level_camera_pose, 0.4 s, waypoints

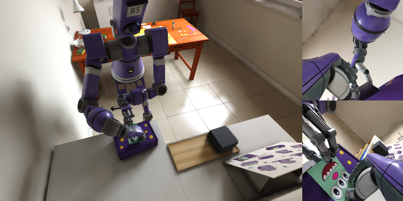R -91 753 382, 0 100 -7, 91 3 40, 20, tips 15 29 124, 21 65 126, 4 64 125, -13 65 122. L -131 729 468, 40 38 -84, -16 93 34, 21, tips 15 -28 124, 24 -64 125, 6 -64 125, -10 -40 66. Base. Camera 1644, -1 75 67, 100 1 0
R477688345500600493591503540020t500500500i500500500m500500500r500500500 L467682367540538416484593534021t500500500i500500500m500500500r500500500 B500500500

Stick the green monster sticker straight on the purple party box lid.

R477685345500600492592503539021m500501501r500501500 L467682366540538416484593534020t500499501m500501499
